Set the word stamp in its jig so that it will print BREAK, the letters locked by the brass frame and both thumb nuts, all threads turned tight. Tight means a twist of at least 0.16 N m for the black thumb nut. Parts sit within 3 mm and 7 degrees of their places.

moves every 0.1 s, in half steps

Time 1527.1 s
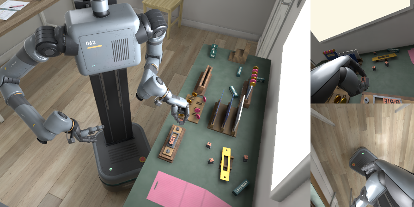C548 R434723406583540540455589505096t517487622i529606623m506607625r482607621e336670440 L533712422516594471402513488003t516468623i525441625m506455563r486458556e499693519

hold
L500500502
L504498509500498500500
L508496519500496500500
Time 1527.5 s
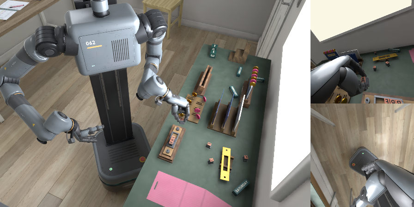C548 R434723406583540540455589505096t517487622i529606623m506607625r482607621e336669440 L533712423516594471402513487003t516468623i525441625m506455563r486458556e499693520

L510498524500494500500
L508502525500494500500
L504502516
hold
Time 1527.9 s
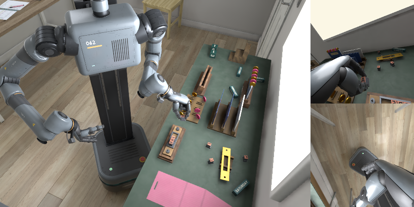C548 R434723406582540540455589505096t517487622i529606623m506607625r482607621e336669440 L535712427517594472402513484003t516468623i525441625m506455563r486458556e498691524

hold
hold
Lt505484495
B500500498
B500500488
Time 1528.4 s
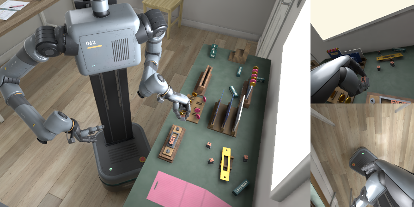C548 R434723406583540540455589505096t517487622i529606623m506607625r482607621e336669440 L535712427517594472402513484003t517468623i525441625m506455563r486458556e498691524

B500500471
R498500500 B500500454
B500500447
B500500453
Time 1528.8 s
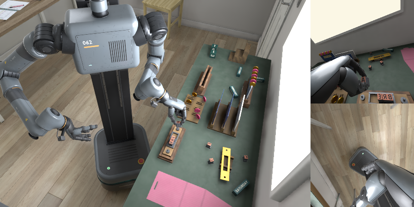C548 R424723408587540530456589510096t517487622i529606623m506607625r482607621e331669453 L527712416513594470401513496003t517468623i525441625m506455563r486458556e502691517

B500500469
B500500488
R504500499
hold
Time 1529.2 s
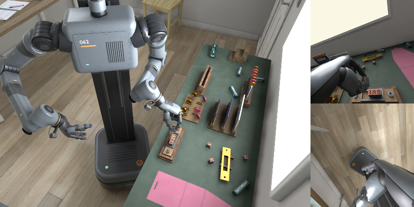C548 R420723409588540525456589513096t517487622i529606623m506607625r482607621e330669459 L523712411512594469401513502003t517468623i525441625m506455563r486458556e504691513

hold
hold
hold
hold
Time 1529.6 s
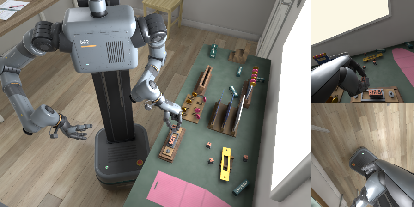C548 R420723409588540525456589513096t517487622i529606623m506607625r482607621e330670459 L523712412512594469401513501003t517468623i525441625m506455563r486458556e504691513

L506498488
L511496477500498500500
L514500472500496500500
L515504474500496500500
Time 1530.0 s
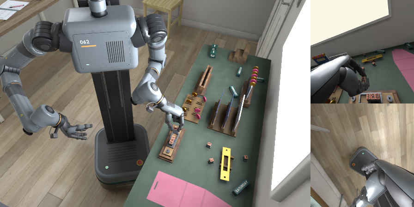C548 R420723409588540525456589513096t517487622i529606623m506607625r482607621e330670459 L525711408512594469401513500003t517468623i525441625m506455563r486458556e504693508

L509502484
L503500495
hold
Lt503484495
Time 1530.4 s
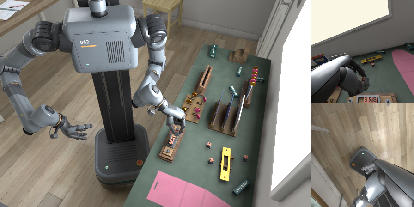C548 R420723409588540525456589513096t517487622i529606623m506607625r482607621e330670459 L527712405513594469401513499003t517468623i525441625m506455563r486458556e503694506

B499500500
B490500500
B476500500
B464500500
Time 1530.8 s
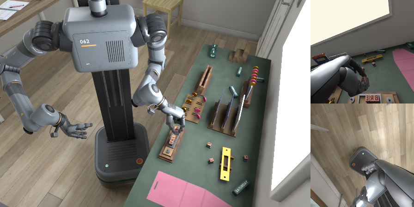C548 R420723412588540525456589513096t517487622i529606623m506607625r482607621e329670463 L526712409512595470401513499003t517468623i525441625m506455563r486458556e503694511

B461500500
B468500500
B484500500
hold
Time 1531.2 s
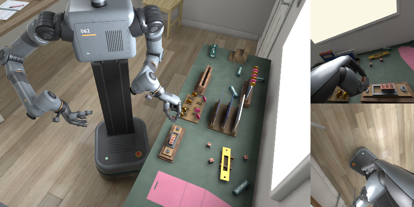C548 R417722428588540525456589512096t517487622i529606623m506607625r482607621e327669477 L523711425513594468401513499003t517468623i525441625m506455563r486458556e500694524

hold
hold
hold
hold
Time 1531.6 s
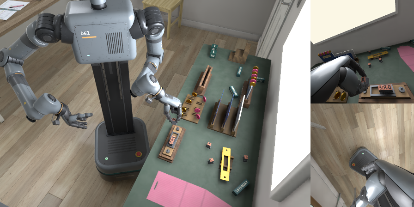C548 R417723426588540525456589513096t517487622i529606623m506607625r482607621e327670476 L524712423513594469401513499003t517468623i525441625m506455563r486458556e500694523

hold
hold
L501500506
L501496520502498500500
